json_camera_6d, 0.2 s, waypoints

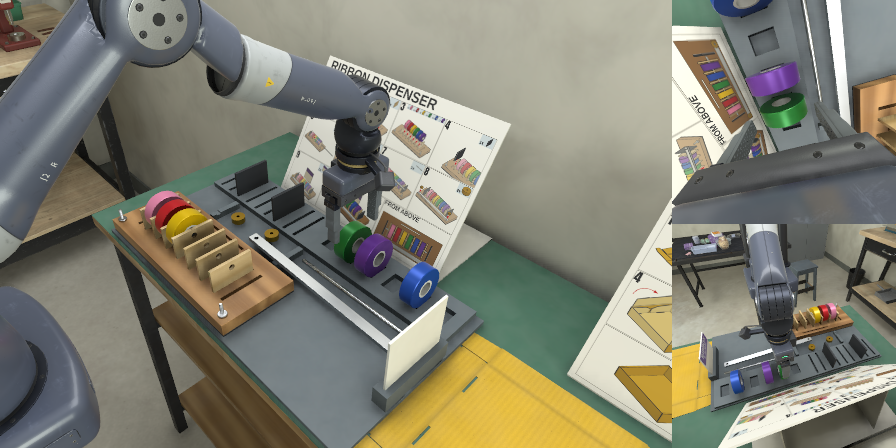R 31 -1 884, -2 79 61, -72 42 -56, 86. Base. Camera 637, 1 -79 -61
{"arm": {"position": [0.031, -0.001, 0.884], "rotation": [0.695, 0.453, -0.559, -0.719, 0.416, -0.557], "gripper": 0.086}, "base": [0.000, 0.000, 0.000]}

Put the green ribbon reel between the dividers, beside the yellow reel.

{"arm": {"position": [0.030, 0.015, 0.897], "rotation": [0.695, 0.447, -0.564, -0.719, 0.418, -0.555], "gripper": 0.086}, "base": [0.000, 0.000, 0.000]}
